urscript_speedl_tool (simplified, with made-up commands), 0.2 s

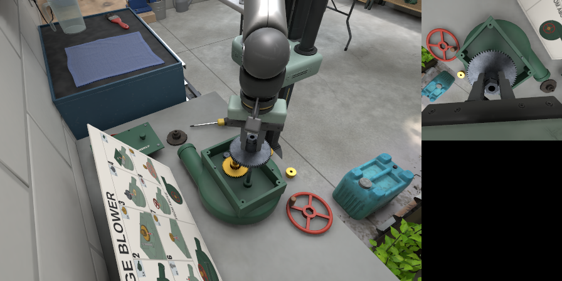R 86 419 366, 1 100 1, -99 0 16, 24. Camera 629, -1 74 67, 100 2 0

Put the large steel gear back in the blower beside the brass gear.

speedl(in_tool([0.068, -0.014, 0.061, -0.02, 0.01, 0.08]), a=5)
rq_move(254)
